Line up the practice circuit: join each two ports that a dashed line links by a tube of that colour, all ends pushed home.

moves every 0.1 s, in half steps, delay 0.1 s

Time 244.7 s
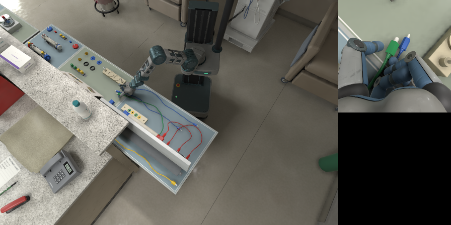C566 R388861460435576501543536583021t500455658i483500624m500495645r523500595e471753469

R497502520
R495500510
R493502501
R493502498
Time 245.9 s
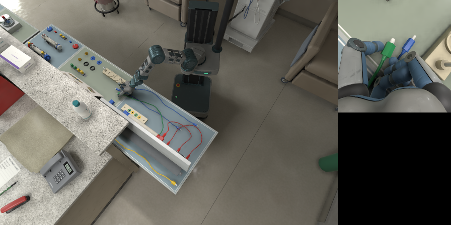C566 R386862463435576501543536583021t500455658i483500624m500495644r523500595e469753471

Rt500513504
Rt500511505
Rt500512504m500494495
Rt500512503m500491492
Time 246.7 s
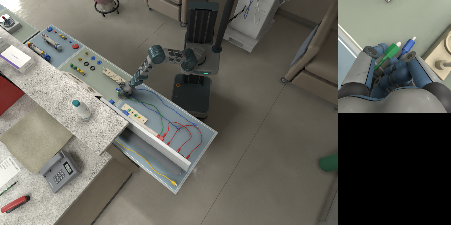C566 R386861463434575501543536583011t500465667i483500624m500495644r523500595e469753471

hold
hold
Rt500532488m500492494
Rt500538486m500489491
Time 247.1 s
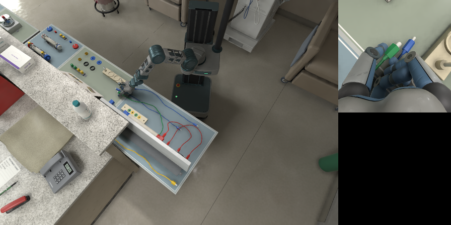C566 R386861463434575501543537583011t500465667i483500624m500496644r523500595e469753471

Rt500537485m500486488
Rt500537484m500485487
Rm500485486
Rt500536484
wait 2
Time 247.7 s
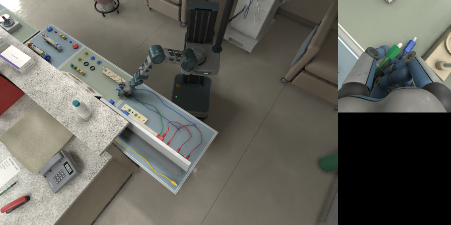C566 R386861463434575500542537583009t500472665i483500625m500500645r523500595e469753471

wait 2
R501494501500500500500
R501476499
R499452496500498500500
R503434492501496499500
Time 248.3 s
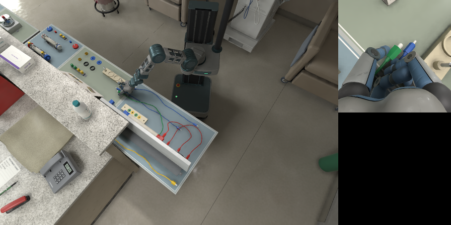C566 R386858463434575500542537583009t500473665i483500625m500501646r523500595e470752471

R508418482504490496500
R511406471509482495500
R514400459510476493500
R520402454510474493500
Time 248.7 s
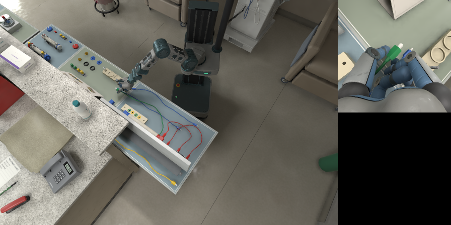C566 R388840458436577497535533588009t500473665i483500625m500501646r523500595e478741473

R524412450511470495500
R530424447514464495500
R533440447513462496500
R535456450510464496500
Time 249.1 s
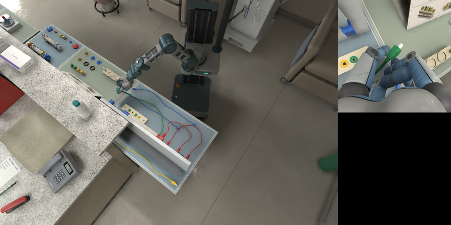C566 R394823447440580490515524596009t500473665i483500625m500501646r523500595e489732473

R540470449510464496500
R540478449510462496500
R541486450510462499500
R542490452510462499500
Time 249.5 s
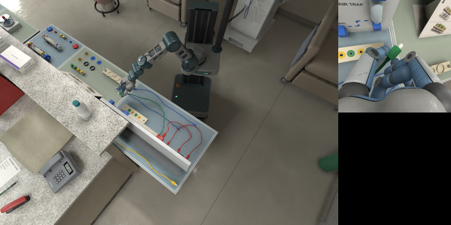C566 R402817437446582480489516598009t500473665i483500625m500501646r523500595e495729474

R542492452509462497500
R541490450509462497500
R540490452509462497500
R542490449510462499500
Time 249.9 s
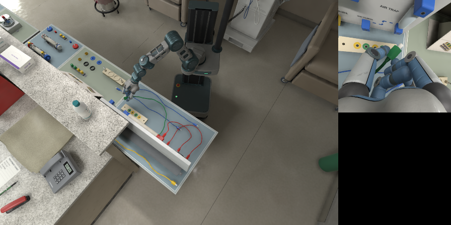C566 R411815427453584472463510592009t500473665i483500625m500501646r523500595e498727473

R542492452510462499500
R544496450509462497500
R541500450507462499500
R541506445506462500500
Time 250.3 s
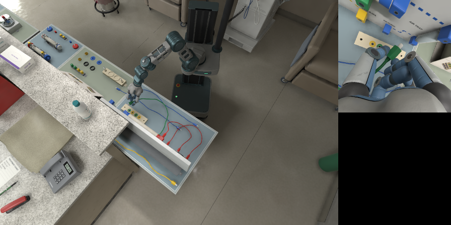C566 R420814416462586466439504579009t500473665i483500625m500501646r523500595e500726472

R541514442504462502500
R540520440503462503500
R535520447501466504500
R530518456501472504500
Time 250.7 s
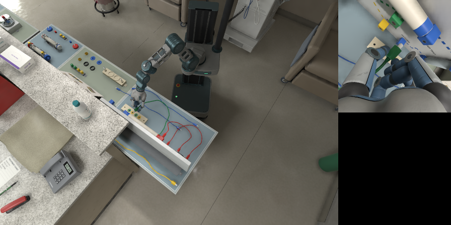C566 R429817404471587460420501560009t500473665i483500625m500501646r523500595e499728469

R522514468500480503500
R515512478499488501500
R506504489500494500500
hold
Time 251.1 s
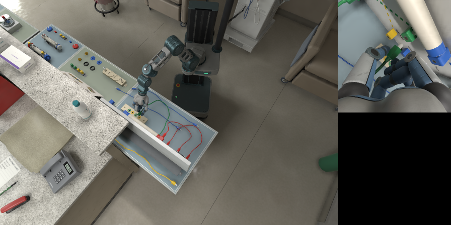C566 R433820398475586457413499549009t500473665i483500625m500501646r523500595e499729466

R500500500
hold
hold
R495502491499506496500
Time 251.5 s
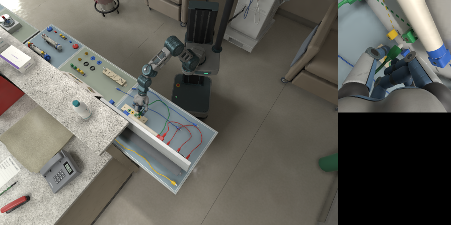C566 R433820397475587457413499548009t500473665i483500625m500501646r523500595e498729466

R491504481497510494500
R489504480499508496500
R492502486
R492498491
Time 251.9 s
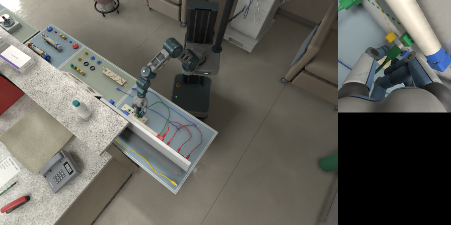C566 R432821394475587457415502553009t500473665i483500625m500501646r523500595e497731464

R493498493
R496500496
hold
R500500500
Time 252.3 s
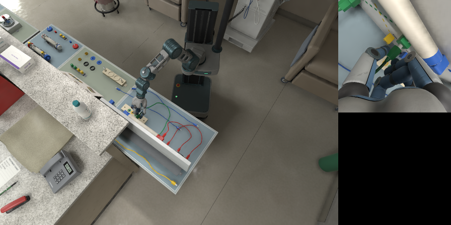C566 R431821393475587457415502553009t500473665i483500625m500501646r523500595e495732463

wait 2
R497498497
R495498494
R495500491
R493500490
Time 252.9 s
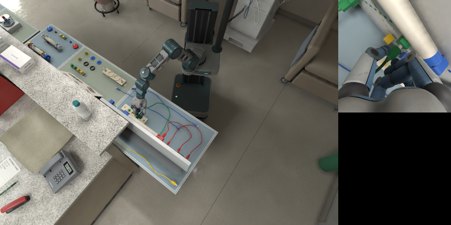C566 R430821393476587457415502553009t500473665i483500625m500501646r523500595e495732463

R493498490
hold
hold
hold
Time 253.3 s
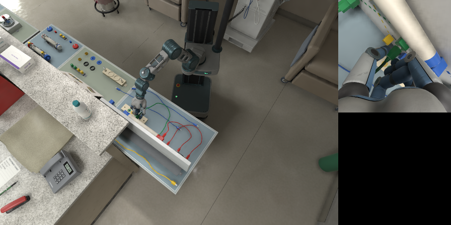C566 R430820392476587458415502552009t500473665i483500625m500501646r523500595e495733462

hold
R497500497
hold
Rt500487498m500512504
Rt500488497m500509501
Rt500488497m500508500
Rt500487496m500512503
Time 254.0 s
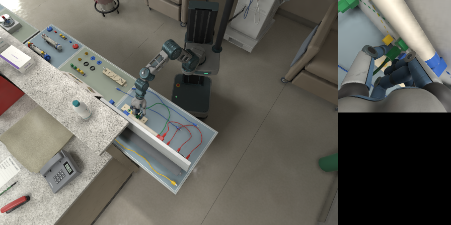C566 R429820391475587457415502553021t500467663i483500625m500507647r523500595e494733462

Rt500490497m500518509
Rt500497498m500513508
Rt500503499
Rt500506499m500504504
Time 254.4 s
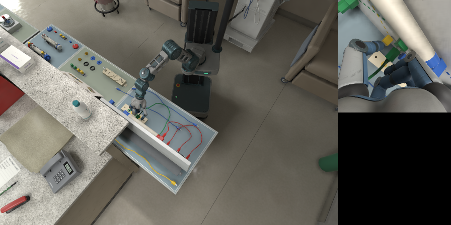C566 R429820391475587457415502553048t500455659i483500625m500522653r523500595e494733462

hold
Rt500503499
Rt500501499
hold
hold
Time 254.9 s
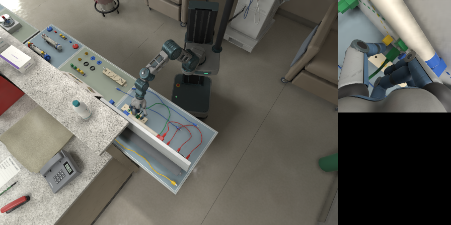C566 R429820391475587457415502553046t500461658i483500625m500526657r523500595e494733462

R505500509
R511500514
R518500516497504500500
R521500510496508498500
R521500502497512497500
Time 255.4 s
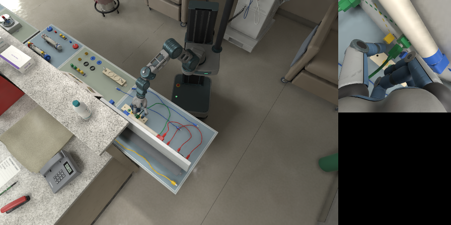C566 R431820394475587457416502554046t500461658i483500625m500526657r523500595e496731463

R517500498497514497500
R510500496
R503500500499504499500
R500500500
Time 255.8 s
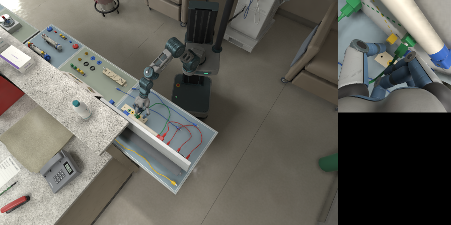C566 R435821394473586457420505560046t500461658i483500625m500526657r523500595e500730463

hold
hold
Rt500515503m500491501
Rt500512504
Rt500514503m500491501
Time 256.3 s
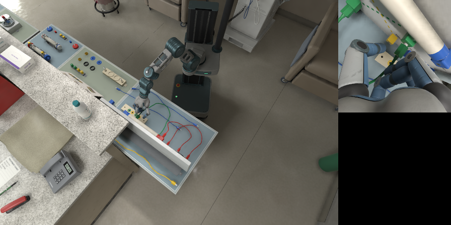C566 R435821394473586457420505560043t500463658i483500625m500525657r523500595e500730463

Rt500520497m500491500
Rt500519495m500489498
hold
Rm500493498
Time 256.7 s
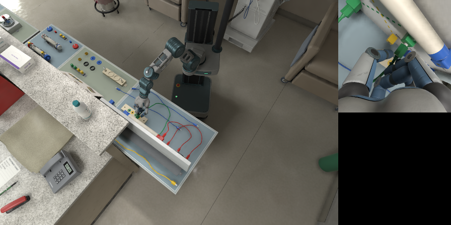C566 R435821394473586457420505560008t500487659i483500625m500514658r523500595e500730463

Rt500506498m500490496
Rt500509497m500486494
Rt500512495m500483491
Rt500514493m500481489
Rt500516490
Rt500518488
R499498496
R495498489
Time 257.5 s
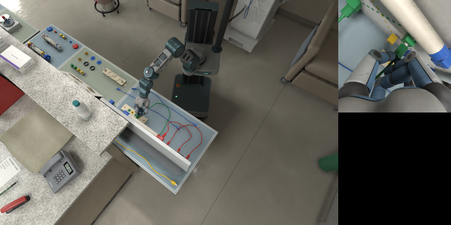C566 R435821394473586457420505560003t500490658i483500625m500511659r523500595e500730463

R493496484
R489494483
R488492484
R486492483t500504498m500493496
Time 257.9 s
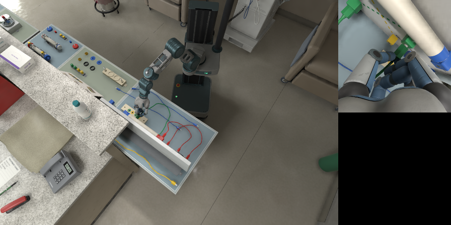C566 R435820393474587458421505560003t500490658i483500625m500511658r523500595e499731462

R486492480t500506497m500490494
R485494478t500509495m500486492
R485494478t500511494m500482490
R484496477t500512494
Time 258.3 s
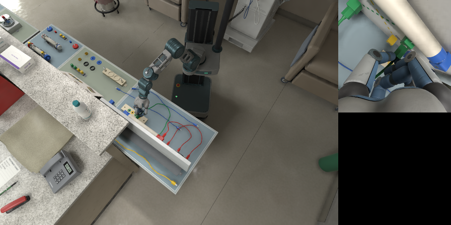C566 R434820392474587458421505561003t500490657i483500625m500512658r523500595e499731462

R484496477t500514493
hold
R491496484
R493498490
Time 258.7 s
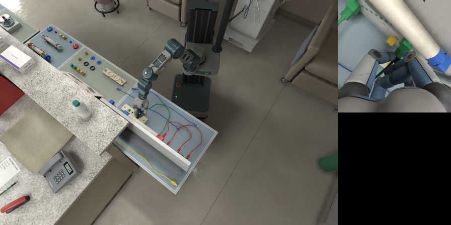C566 R434820392474587458421505561003t500490658i483500625m500512658r523500595e498731462

R496498496
R499498499
R500500500t500503498m500491497
Rt500504497m500487495
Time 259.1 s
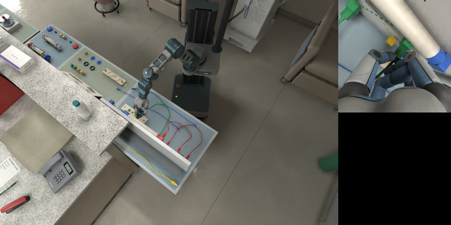C566 R434820392473587457420505560003t500490658i483500625m500512658r523500595e499731462

Rt500506496m500484493
R500500497500500500500t500509495m500482491
Rt500512493m500481489
Rt500501496m500502498
Rt500488498m500509500
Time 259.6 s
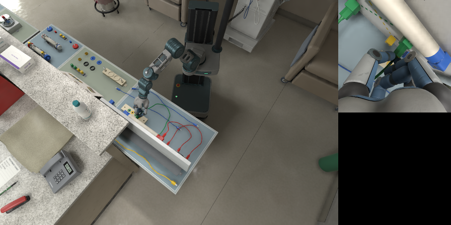C566 R434819392473586457421505561003t500489658i483500625m500511658r523500595e499731463

Rt500488498
Rt500488497m500509500
R499500501t500482500m500509499
Rt500477503m500509500
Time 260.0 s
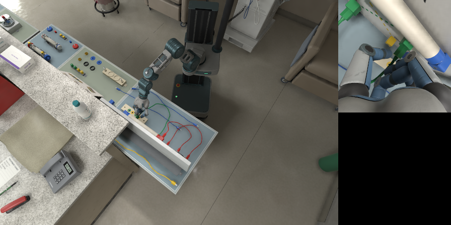C566 R434819392473586457420505560022t500478655i483500625m500519658r523500595e499731462

Rt500480504m500510500
Rt500489502m500507500
hold
hold
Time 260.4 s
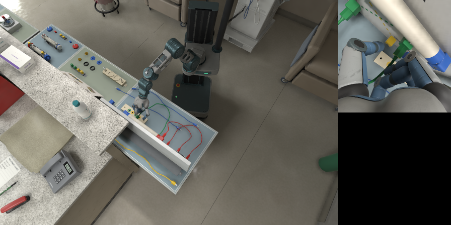C566 R434819392473586457420505560055t500455658i483500625m500529658r523500595e499731462

hold
R507484510
R516468523
R527454538
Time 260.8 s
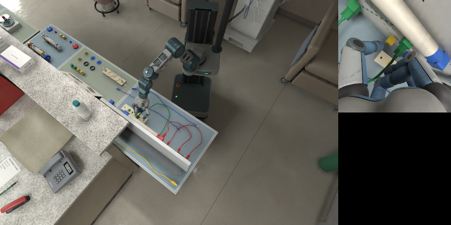C566 R435818393473586457421505560057t500454657i483500625m500531657r523500595e500730463

R535450549500498500500
R546448558503490503500
R553448562507482504500t500501500
R551452551510474507500
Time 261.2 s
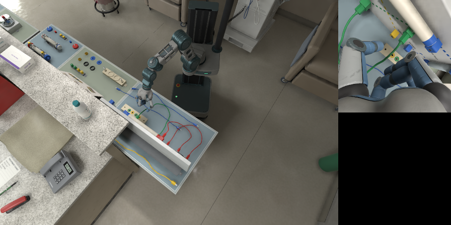C566 R443807404473586457418503557057t500454657i483500625m500531657r523500595e510724472

R543458539511468509500
R537462531511466509500
R536460529512466510500
R535460528512464510500
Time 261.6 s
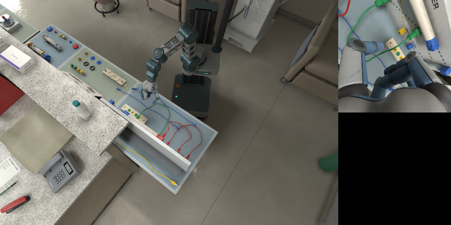C566 R452798412477587457408494538056t500455657i483500625m500531657r523500595e520720481

R536462526512464510500
R536464526512466510500
R537464528511466512500
R539466529511464512500
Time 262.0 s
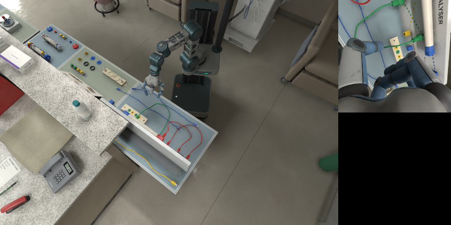C566 R459790418480589459402484513056t500455657i483500625m500531657r523500595e527719487

R539472532512464510500
R540476531514466509500
R543478531514466509500
R543480534514466509500e527508529
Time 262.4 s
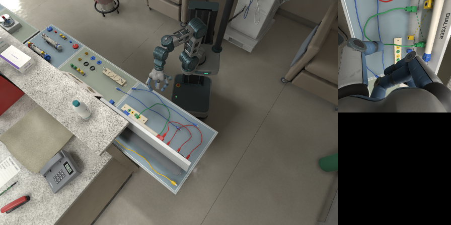C566 R468785424482591462404476487056t500455657i483500625m500531657r523500595e534720492

R543480534514466509500
R543482534514466509500
R544484532514466509500
R539486529513470507500
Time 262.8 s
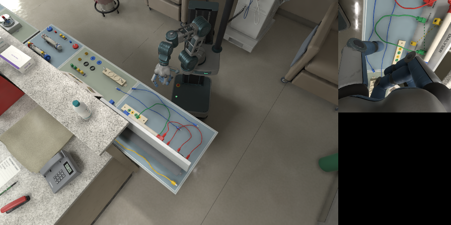C566 R477781432484593466412471462056t500455657i483500625m500531657r523500595e541722498

R532488525510476505500
R522492518508482503500
R515494510506488503500
R510498505504494502500
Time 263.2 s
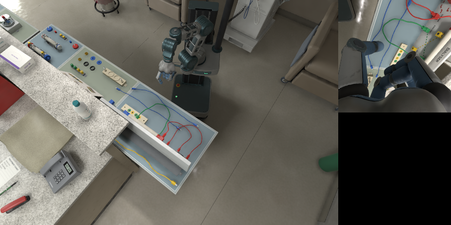C566 R483779437486594470421471447056t500455657i483500625m500531657r523500595e545725501

hold
hold
hold
hold
B501500505
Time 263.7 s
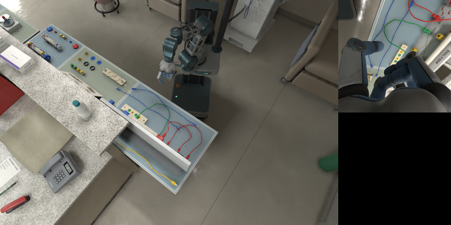C566 R484778437486595471422471445056t500455657i483500625m500531657r523500595e546725502

B502500515
B504500527
B506500537
B508500546
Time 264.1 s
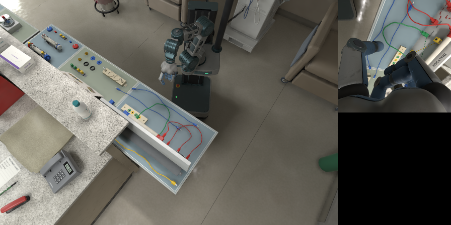C566 R487778434487595470424471442056t500455657i483500625m500531657r523500595e547725501

R501500499 B509500554
B510501562
B511501568
B512501573
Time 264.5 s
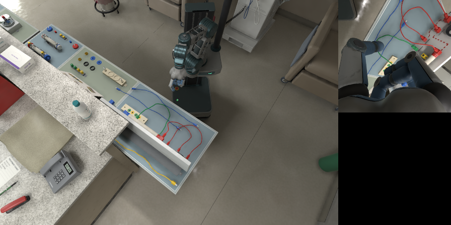C566 R505778422492595468434471431056t500455657i483500625m500531657r523500595e553725497

B513501576
B513501579
B513501580
B513501579
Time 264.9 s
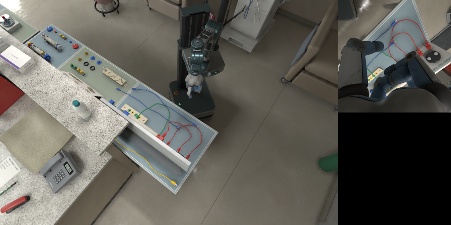C566 R532778409499595468451471417056t500455657i483500625m500531657r523500595e562725494

B513501577
B512501574
B511501569
B510501562
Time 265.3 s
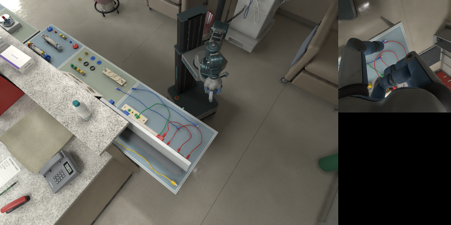C566 R562778403507595468472471408056t500455657i483500625m500531657r523500595e571725493

B509501554
B508501546
B506501537
B504501527
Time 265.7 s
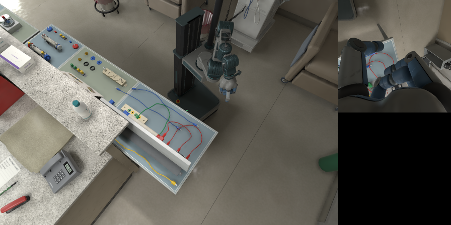C566 R585778404512595470488471405056t500455657i483500625m500531657r523500595e578725493

B503500516
R497500500 B502500506
B505500502
B513500503
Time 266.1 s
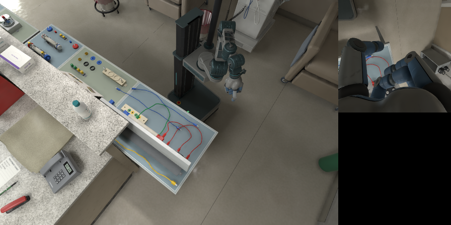C566 R592778405514595470493471404056t500455657i483500625m500531657r523500595e581725494

B524501506
B534501508
B542501508
B549501509
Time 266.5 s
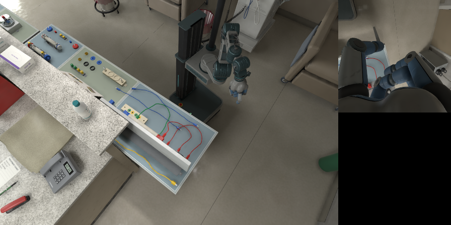C566 R601778399515594471496471404056t500455657i483500625m500531657r523500595e588725487

B556501512
R501500499 B562501514
B565501515
B567501516
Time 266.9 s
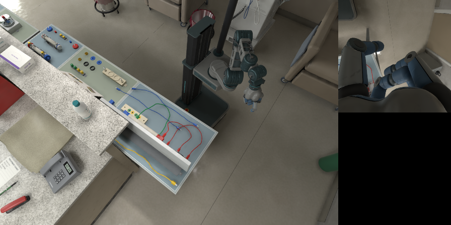C566 R621778383516595471499471404056t500455657i483500625m500531657r523500595e605725471

B568501516
B567501516
B565501516
B561501515
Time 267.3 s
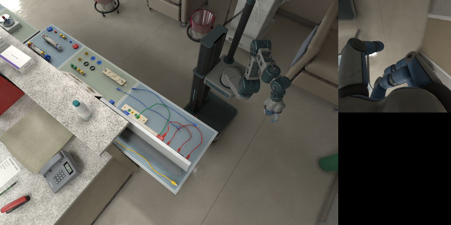C566 R649778365517595472504471404056t500455657i483500625m500531657r523500595e628725452

B556501514
B550501512
B542501510
B533500507
